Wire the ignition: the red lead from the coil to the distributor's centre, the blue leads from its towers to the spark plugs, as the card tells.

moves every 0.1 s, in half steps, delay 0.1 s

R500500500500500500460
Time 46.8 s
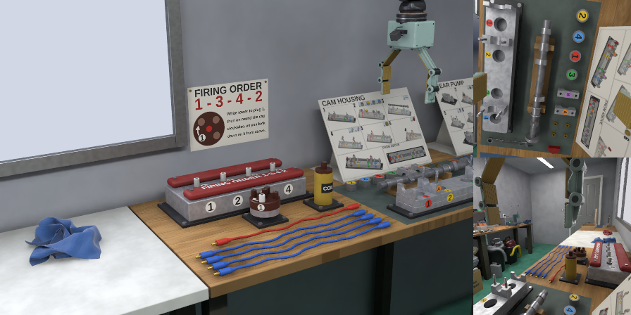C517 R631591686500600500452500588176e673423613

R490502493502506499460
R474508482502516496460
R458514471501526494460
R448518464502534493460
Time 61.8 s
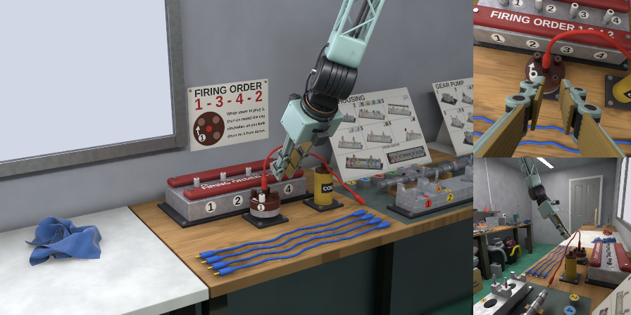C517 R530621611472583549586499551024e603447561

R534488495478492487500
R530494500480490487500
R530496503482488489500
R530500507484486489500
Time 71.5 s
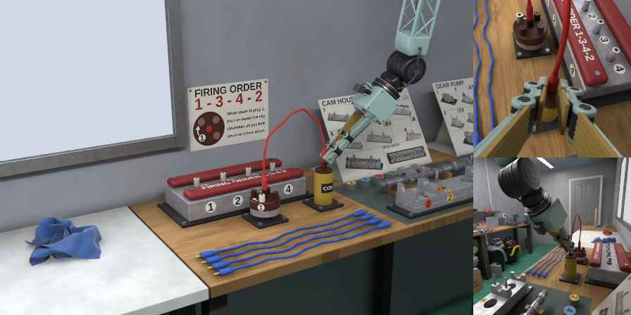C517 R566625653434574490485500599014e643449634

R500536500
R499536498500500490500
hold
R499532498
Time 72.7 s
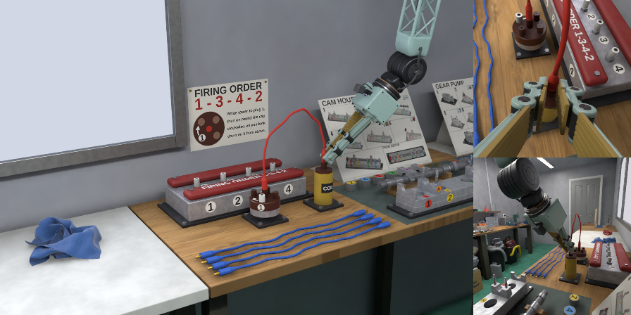C517 R566625653434574490485500599014e643449634

hold
hold
hold
hold
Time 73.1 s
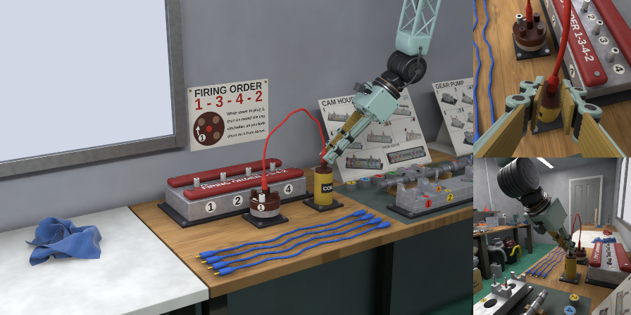C517 R566624653434574490485500599024e644448634

R516484501500498500500
R532468503500498497500
R548460497502496489500
R550466490504492479500
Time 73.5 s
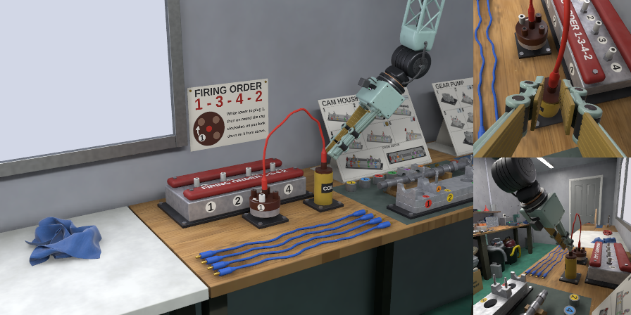C517 R571620653435575490484500599024e647445632

R543480487505488471500
R535492486506486468500
R525504486506488468500
R522506483507488470500
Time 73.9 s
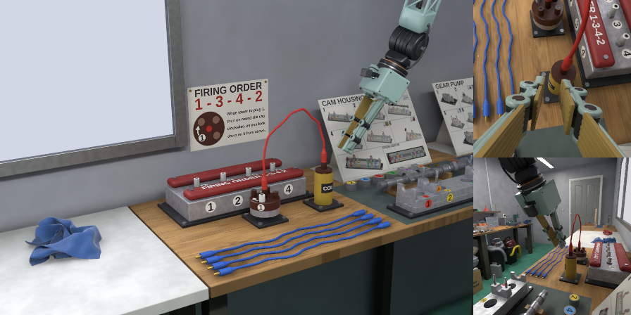C517 R580616650451586488476500597024e652436622

R518506484508490471500
R514508485509490473500
R514508482511490474500
R514508485509490476500
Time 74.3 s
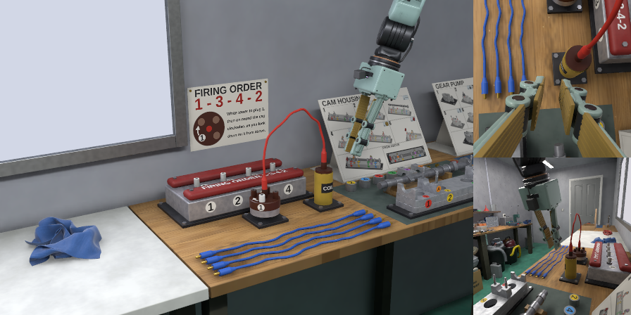C517 R584617646469595490469500595024e649433615

R511510484509492476500
R508512484508492474500
R507512482509492473500
R505514484512492473500
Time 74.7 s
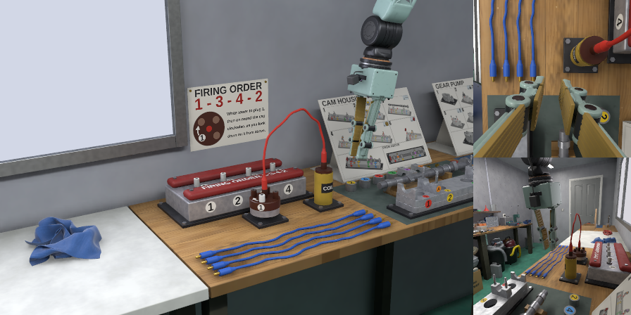C517 R586619642486599494463500593024e643433609

R501516482514492472500
R494520479514494469500
R487524480516494465500
R486528478518496464500
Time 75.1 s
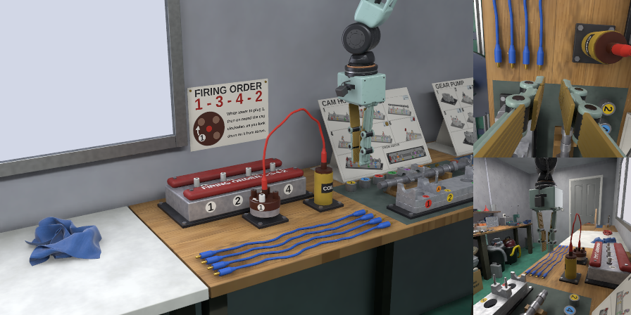C517 R586623639507600503459500591024e633436602

R484528479519496463500
R486528478518496464500
R486530478519496465500
R486532478519494465500
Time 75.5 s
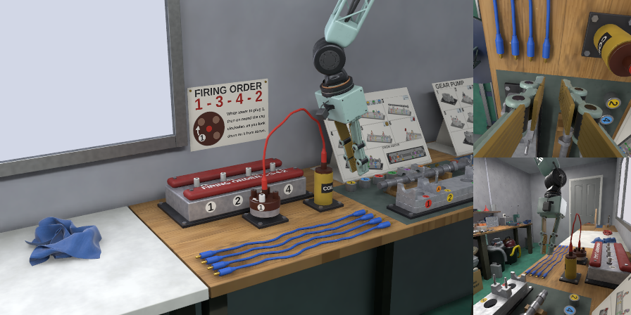C517 R583628634532594515456501590024e614447595

R486536478519494465500
R489540478519496465500
R491544479519496465500
R494548482517496469500
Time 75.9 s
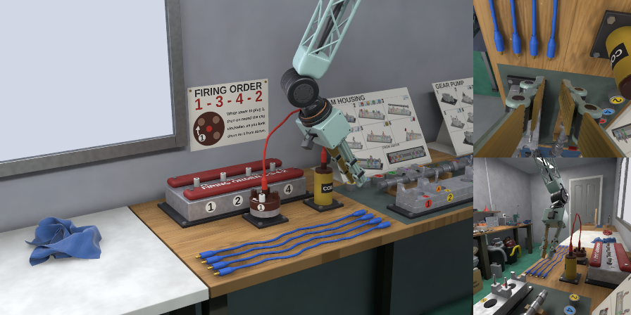C517 R581636630553580528454500589024e594463588

R498548487515496476500
R502540493511496484500
R504530495506498491500
R504518499
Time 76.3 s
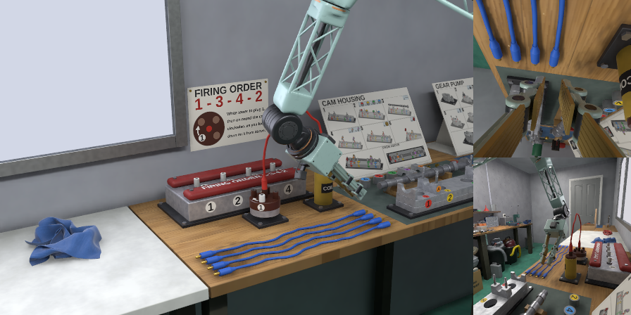C517 R580645627564568536452500587024e579482583

R501510502
hold
hold
hold
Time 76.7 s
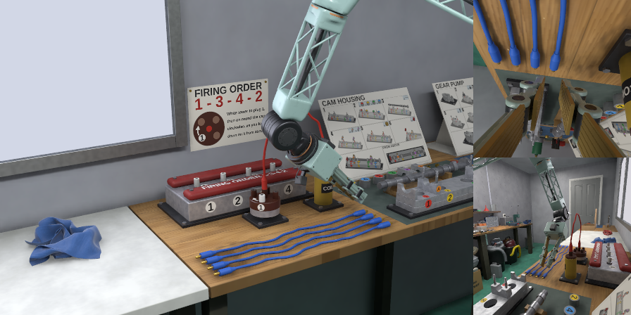C517 R580647627565567536451500587024e577485582

R505516504
R512534506
R513548508
R512548506
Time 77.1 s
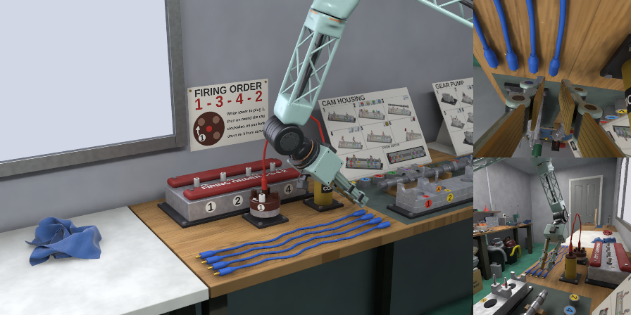C517 R582652628565567536452500588024e576487583

R508534504
R505520504
R501508502
hold
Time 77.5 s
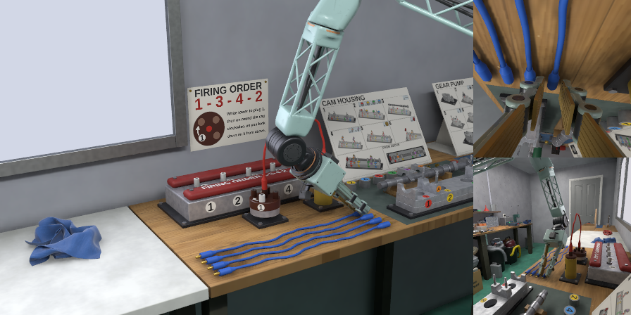C517 R584658629565567536452500588024e573493585

hold
R500500500500500503490
R500500500501500502490
R500500500500500500490
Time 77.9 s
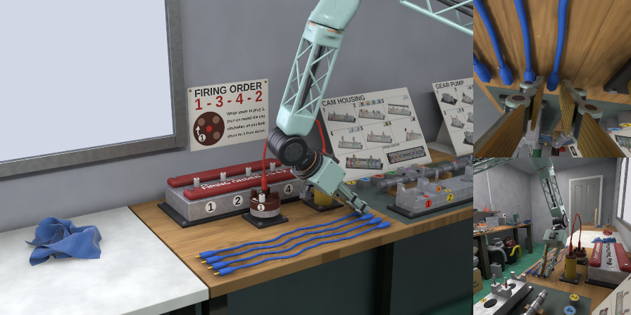C517 R584658629564568536452499588024e574492586

R499500498500500500480
R500500500500500500500
hold
hold
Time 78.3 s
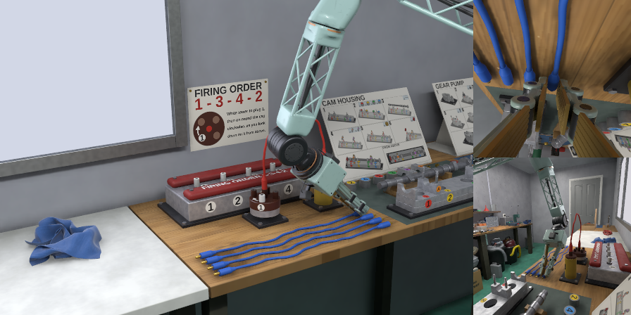C517 R584658629564567536451499587015e574492585

hold
hold
hold
hold
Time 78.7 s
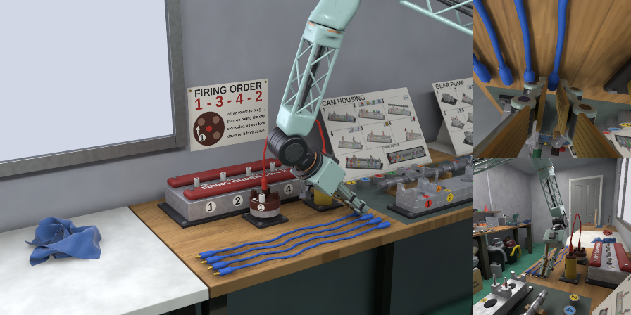C517 R584658629564567536452499587014e574493585

hold
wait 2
R496478498498500501500
R490454493498498504500
R475434484494496509500
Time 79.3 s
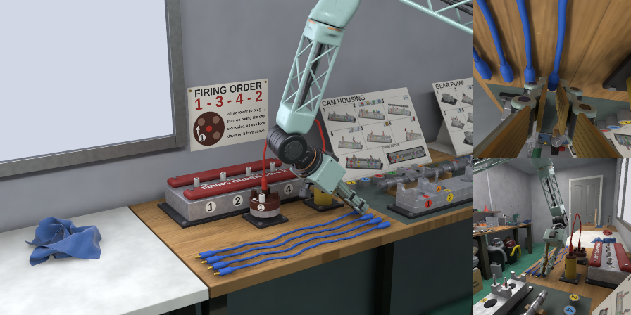C517 R583655629564568536451500587014e574491585

R460430477491496514500
R447424470487496520500
R438424464484494522500
R431424465482492526500
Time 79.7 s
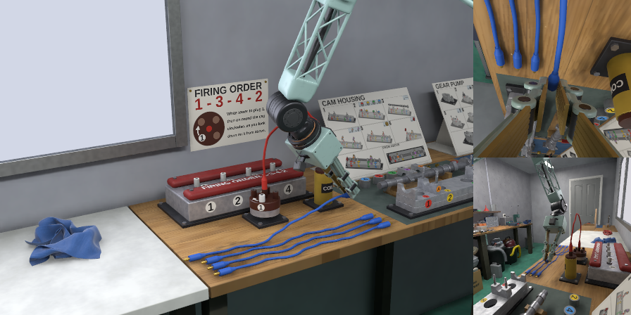C517 R574640623553577534447499585014e583474580

R426428468482492526500
R423428471481492525500
R418432474481492525500
R414434480479492526500
